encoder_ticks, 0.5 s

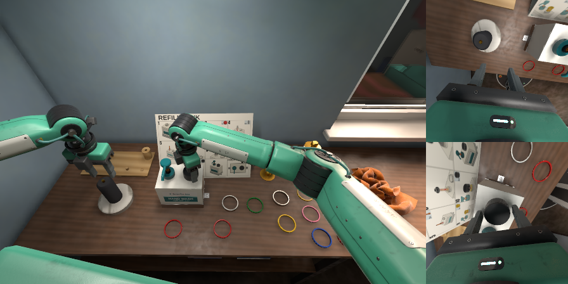R joints 68 -6 -82 76 -114 94 134, 525 175 180, 0 -1 -100, -81 -59 0, 68. L joints 63 86 -72 125 -97 85 49, 416 430 250, 0 0 -100, 15 -99 0, 51. Torso joints 736. Base. Camera 135 19 749, 69 13 -71, 18 -98 0
2826,1977,1110,2914,755,3119,3570,68,2767,3021,1233,3476,946,3010,2602,51,736,0,0,2048

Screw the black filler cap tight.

2840,1979,1122,2927,768,3137,3579,68,2767,3021,1233,3476,946,3010,2602,51,736,0,0,2048
